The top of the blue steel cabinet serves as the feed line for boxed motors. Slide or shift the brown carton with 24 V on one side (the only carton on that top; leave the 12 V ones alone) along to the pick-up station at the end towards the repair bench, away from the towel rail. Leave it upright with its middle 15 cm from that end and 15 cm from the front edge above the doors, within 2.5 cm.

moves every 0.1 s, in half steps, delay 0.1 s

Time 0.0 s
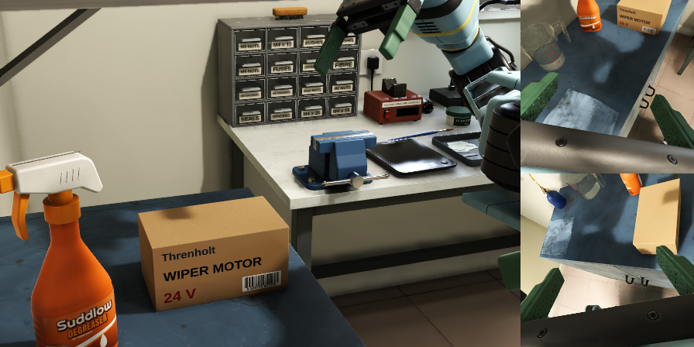C522 R529546463456561435440534572110e597569527 L546555346436556553575527561110e596579265

hold
R491506496502502500500
R474516490506506501500
R451530482510510502500
R431542477516514504500
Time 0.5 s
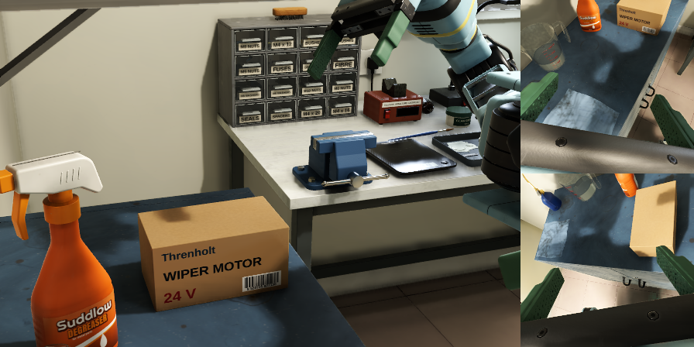C522 R523549461453563439443531576110e596567527 L546555346436556553575528561110e596579265

R420550473517516506500
R418554472517518506500e456464502
R420556473517518506500
R422558475517518506500
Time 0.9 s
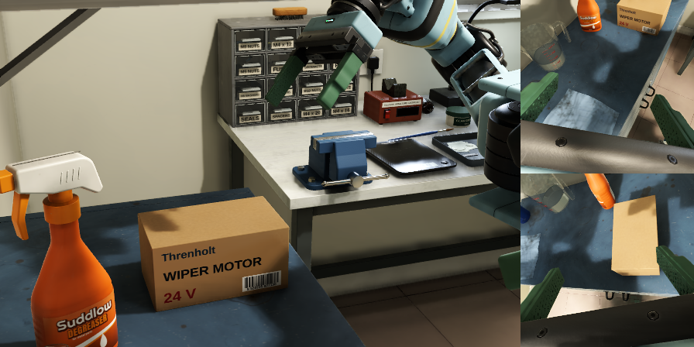C522 R508559455445568452451520585110e590561527 L546555346436556553575528561110e596579265

R424560475519518507500
R425562478519518507500
R432564482517518506500e418490489
R442566486513516505500
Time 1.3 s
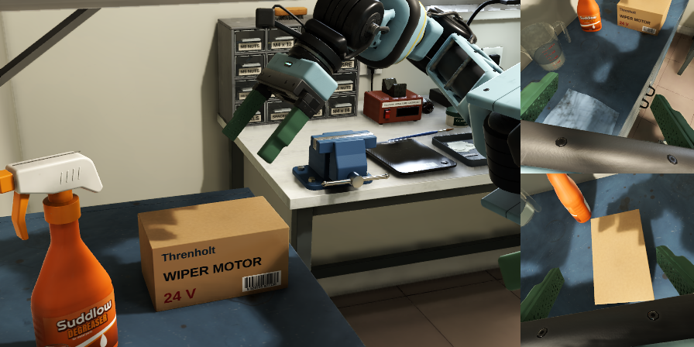C522 R492572450437571469462506592110e575553526 L546555346436556553575528561110e596579265

R457558490509512504500
R477544492
R491526494
R499510498
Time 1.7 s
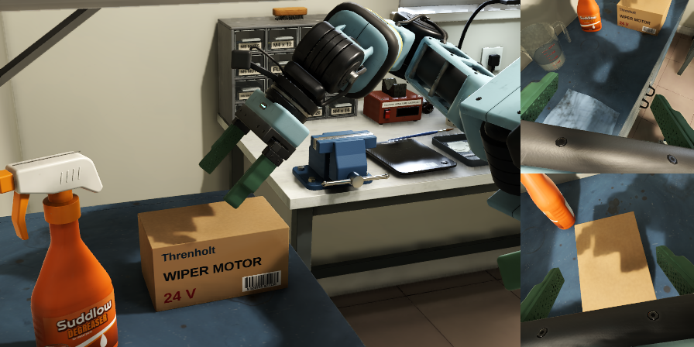C522 R484584448433571478468500595110e564554524 L546555346436556553575528561110e596579265

hold
hold
R500500500
R498506501
R494512501
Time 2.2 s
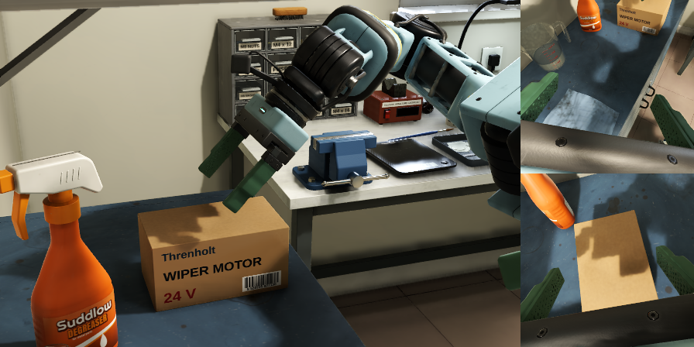C522 R484585447433571478468500595110e563554524 L546555346436556553575527561110e596579265

R488522499502502499500
R484530496
R481538493500500500500
R481542493
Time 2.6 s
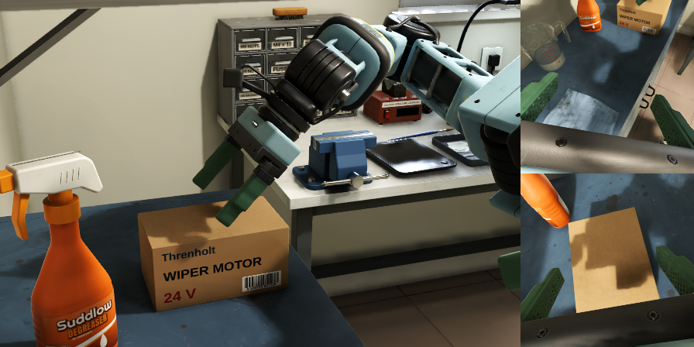C522 R481590447434572479469499595110e561554523 L546555346436556553575527561110e596579265

R481542493
R481538493
R484530496
R490520498
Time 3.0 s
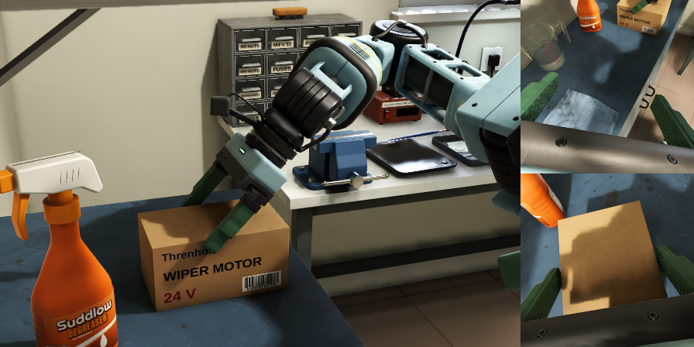C522 R477599446434572479469500595110e556556522 L546555346436556553575527561110e596579265

R496510499
hold
hold
R500500500500500500492
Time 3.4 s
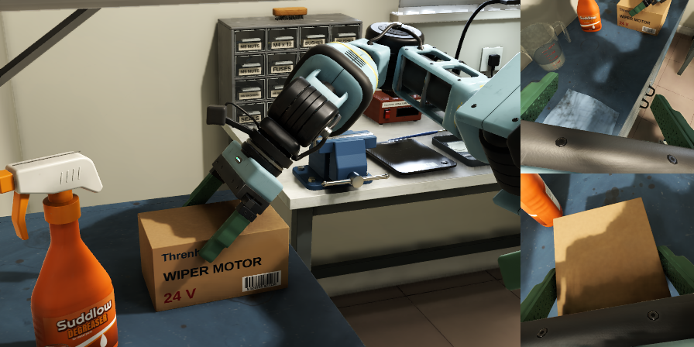C522 R476601445433571479469500595110e555557522 L546555346436556553575528561110e596579265

hold
hold
R500500500500500500494
hold
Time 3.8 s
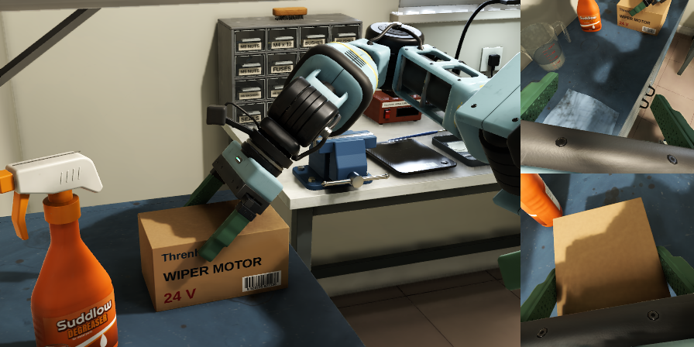C522 R476601445433571479469499595105e555557522 L546555346436556553575527561110e596579265

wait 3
R495500511
R490500524
R483500543
R478500556
